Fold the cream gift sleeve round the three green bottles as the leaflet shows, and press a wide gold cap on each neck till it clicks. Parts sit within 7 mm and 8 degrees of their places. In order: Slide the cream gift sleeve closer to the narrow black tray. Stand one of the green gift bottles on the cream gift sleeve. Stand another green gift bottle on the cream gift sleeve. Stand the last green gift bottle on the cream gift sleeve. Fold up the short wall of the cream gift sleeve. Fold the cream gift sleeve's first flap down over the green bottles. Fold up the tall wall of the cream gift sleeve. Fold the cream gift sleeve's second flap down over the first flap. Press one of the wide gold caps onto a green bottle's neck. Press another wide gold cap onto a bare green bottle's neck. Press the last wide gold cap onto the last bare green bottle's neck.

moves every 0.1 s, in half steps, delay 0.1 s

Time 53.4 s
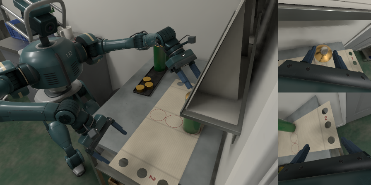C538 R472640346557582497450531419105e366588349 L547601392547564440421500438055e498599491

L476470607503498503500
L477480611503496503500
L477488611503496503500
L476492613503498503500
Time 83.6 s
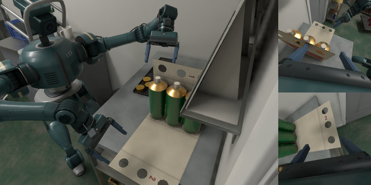C538 R472640346557582496450531419105e366587349 L515595417477571433405500532105e498599509

L490502483
L490504483
L491506484
L491508484
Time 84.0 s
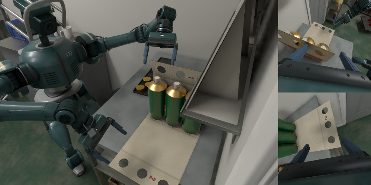C538 R472640346557582496450531419105e366587349 L514596414477571433405500532105e499598507

L491510484
L490512483
L491514484
R500502500 L491518486
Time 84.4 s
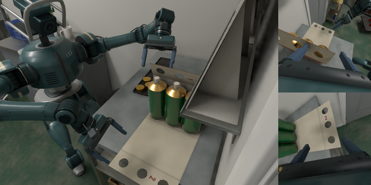C538 R472640346557582496450531419105e366587349 L512598410478571433405500532105e499599506

R503508499 L493518486
R505516498 L492520488
R509526495501498503500 L494518489
R510532496 L494518489
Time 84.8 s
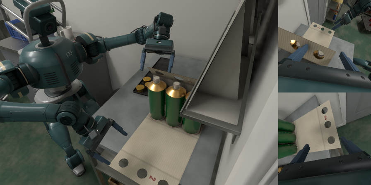C538 R473643345557582497450531419105e368589349 L510601408478571433405500532105e499601505

R510528497499498502500 L494516489
R505518498 L494516489
L496516490
R501502498 L496516490
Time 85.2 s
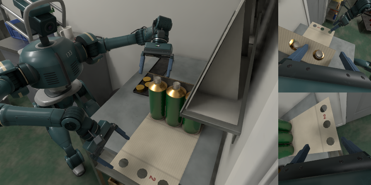C538 R475647345556583497451530418105e370591349 L509604406478571433405500532105e499602505

L495516491
L495516491
L497516492
L496516494
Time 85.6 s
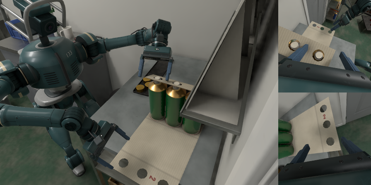C538 R475647345556583497451530418105e370591349 L508607404478571433405500532105e499603505

L498516495
L498516495
L498518495
L499518497
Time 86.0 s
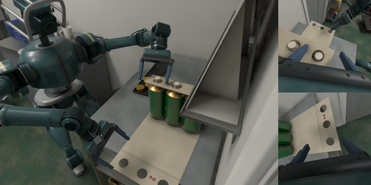C538 R475647345556583497451530418105e370591349 L508610403478571433405500532105e500604505

hold
hold
L500502500
hold
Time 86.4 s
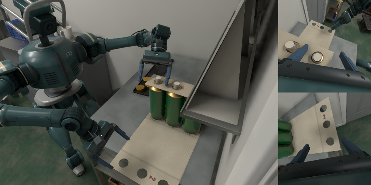C538 R475647345556583497451530418105e370591349 L507611403477571433405500532105e500605505

R500504500503500499500
R496516499506500496500
R493530495511500494500
R495546496514500493500
R500554500514500491500
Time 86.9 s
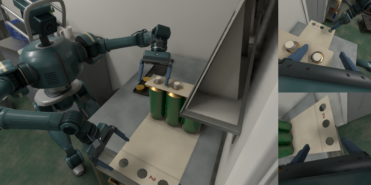C538 R474650344558581500452535420105e368594347 L507611403477571433405500532105e500605505

R502552505514500491500
R504544510514500493500
R510528517509500495500
R513512520
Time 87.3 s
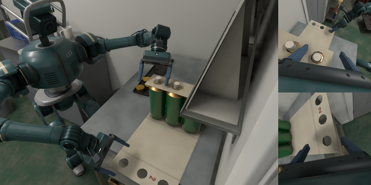C538 R474660345563577508454546424105e366602345 L507611403477571433405500532105e500605505

R511492520
R507472514
R504446510
R507424514
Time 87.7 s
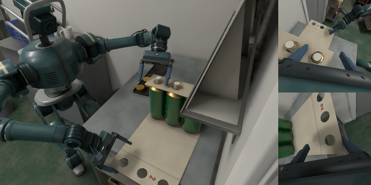C538 R476658348564576509454547425105e368600346 L507611403477571433405500532105e500605505

R510408517
R513400520
R515394527
R519394533
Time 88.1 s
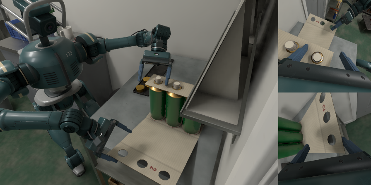C538 R478639352564577509454547424105e369591348 L507611403477571433405500532105e500605505

R524400542
R528408548
R531426551
R529440552498496499500e530464533
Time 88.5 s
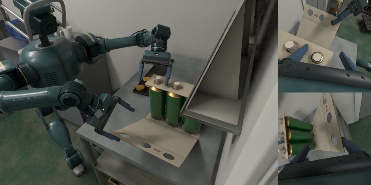C538 R483619360564576509455547424105e375583354 L507611403477571433405500532105e500605505

R519446561491478494500
R508448570484456487500
R503448574481444484500
R502450576479440483500
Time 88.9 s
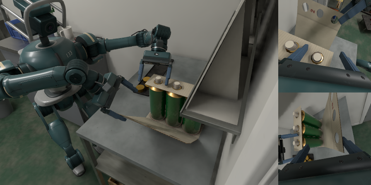C538 R487608373565574517474543413105e377580357 L508611403477571433405500532105e500605505

R503456579478442485500
R503464579478442485500
R504472577478442485500
R505478573479444483500
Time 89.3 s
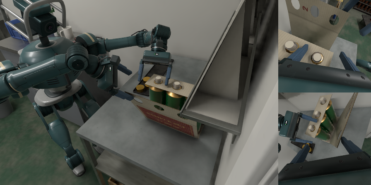C538 R487600387564571530511530405105e381580359 L508611403477571433405500532105e500605505

R507484568480446485500
R508488561482450486500
R508494555484456487500
R507498546485460490500
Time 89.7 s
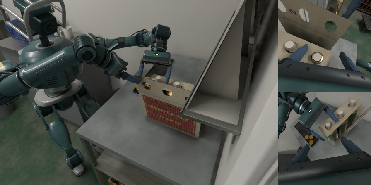C538 R489596403556570545553512416105e390583365 L508611403477571433405500532105e500605505

R507502537488468491500
R507504531491474494500
R505504519493482495500
R504502512495488496500
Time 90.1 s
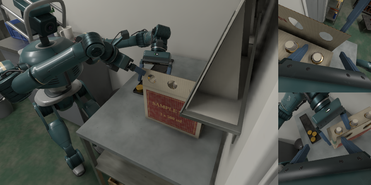C538 R490596410550571550569503428105e394584368 L507611403477571433405500532105e500605505

hold
R501500503
hold
R500500500
hold
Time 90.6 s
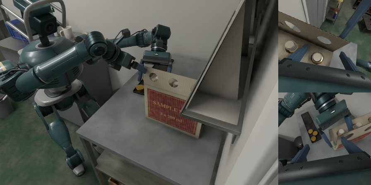C538 R490596411548571551573500432105e396584370 L507611403477571433405500532105e500605505

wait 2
R504500506
R506500511
R509502514
R510504517
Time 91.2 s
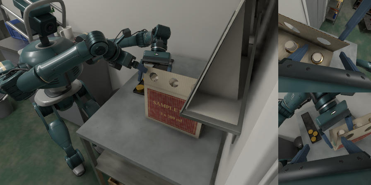C538 R491596413548571551573500432105e396584370 L507611403477571433405500532105e500605505

R510506517
R510508517
R509510514
R509512514
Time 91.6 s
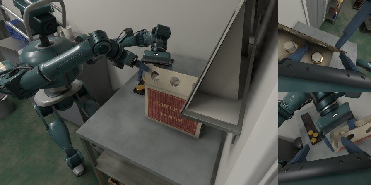C538 R493597416549571551573500431105e398584373 L507611403477571433405500532105e500605505

R509516514
R507520514 L502500501
R507520514 L504488506
R506518513 L509474514
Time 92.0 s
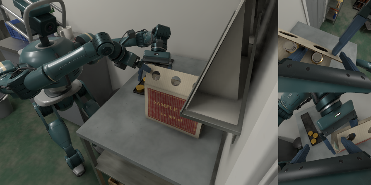C538 R495600418549571551573499431105e399585373 L508611404477571433405500532105e500605505

R505516509 L521466534
R502512505 L532468554
R503508503 L541484570e493492545
R501506503 L544508574
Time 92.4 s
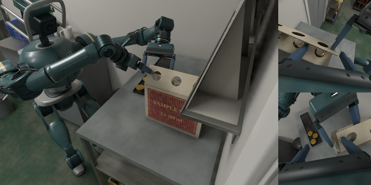C538 R496602420549571551573499432105e400586374 L512604412477571433405500532105e499603508

R501506503 L536540560
R501506503 L523562539
L507570514
R501506503 L498562495
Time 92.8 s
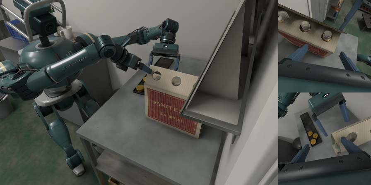C538 R496602420549571551573499432105e400586374 L519615422477571433405500532105e497607519

R501506503 L489542480
R503506503 L484522474
R502506505 L487506478
R503506508 L491502484
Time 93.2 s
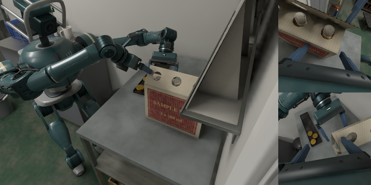C538 R496603420549571551573499431105e400587374 L517621419478571433405500532105e498609519

R506506511
R507508514
R507510516
R507510516
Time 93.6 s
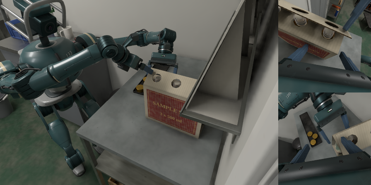C538 R497604422549571551573499431105e401587375 L516621418478571433405500531105e498609518

R507512516
R506514513
R504516510
R505516509
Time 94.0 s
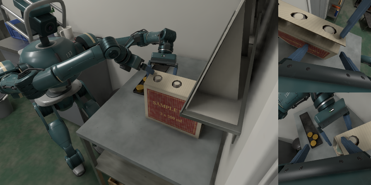C538 R499606425549571551573499431105e403588376 L516621418478571433405500531105e498609518

R504518506
R501518503
R500520500
R500518500
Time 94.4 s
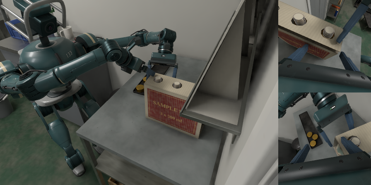C538 R499609425549571551573499432105e403589376 L516621417478571433405500532105e498609517

R500512500
hold
hold
L505498509
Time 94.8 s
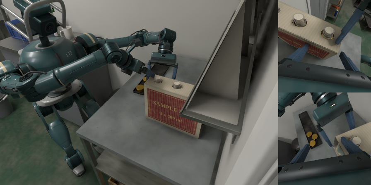C538 R499611426549571551573499432105e403590376 L516621418477571433405500532105e498609517

L510496523500502500461
L506502550500504500500
L495514571500508500500
L472536581502518501500
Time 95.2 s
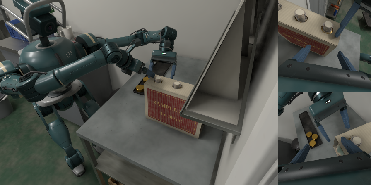C538 R499611426549570551573499432105e403590376 L517621427476571434406500535082e496610524

L448552581502524501500
L436560578502526501500
L435560577502526501500
L437562576502526501500
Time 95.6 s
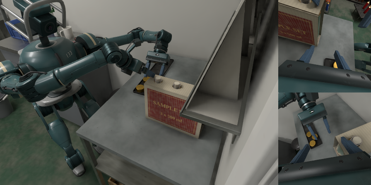C538 R499611426549570551573499432105e403590376 L505633443465571440414500550066e488612540

L439558570502524501500
L448550561502522501500
L458540550502518501500
L473528535500512500500
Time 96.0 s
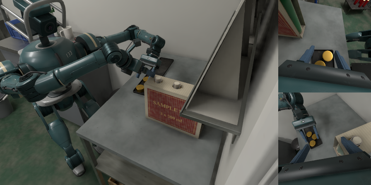C538 R499611426549570551573499432105e403590376 L494643456456572446422500563066e481611551

L483518521500508500500
hold
hold
hold
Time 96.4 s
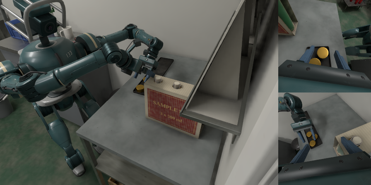C538 R499611426549570551573499432105e403590376 L492645459454572448425500566066e479610553

L500500500
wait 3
L501510498
L499518497
L496532494
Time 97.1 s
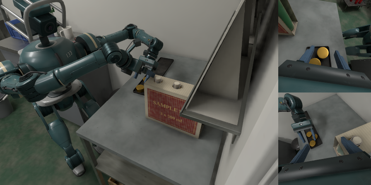C538 R499611426549570551573499432105e403590376 L492647459454572448425500566066e479610553

L496544494
L496548494
L496542494
L496528494
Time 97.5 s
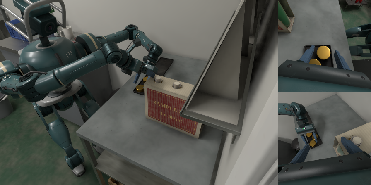C538 R499611426549571551573499432105e403590376 L491655458454572448425500566066e479611552

L499518497
L500508500
hold
hold
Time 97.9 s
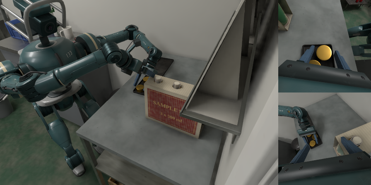C538 R499611426549571551573499432105e403590376 L490658457454572448425500566066e480611552

L500500500500500500472
hold
hold
hold
L503502499
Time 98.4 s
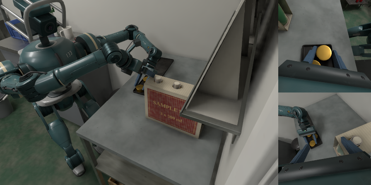C538 R499611426549570551573499432105e403590376 L490658457454572448425500566049e479611552

hold
hold
L500502500
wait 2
L500488500
L501470498
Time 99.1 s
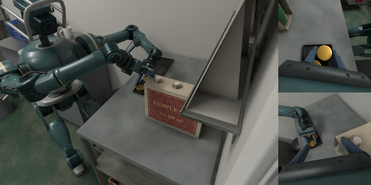C538 R499611426549570551573499432105e403590376 L490658457454572447425500566048e480611552

L510442491500498500500
L522422483500496500500
L540414471500494500500
L554414457500490500500
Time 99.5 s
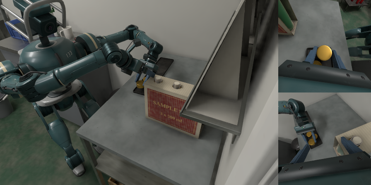C538 R499611426549571551573499432105e403590376 L493647456455572447423500564048e481611551

Re502504501 L563412450500488500500e546500439
Re499496502 L565414451500488500500e544492434
L566414449500488500500e542488428
L564416448500486500500e541486419
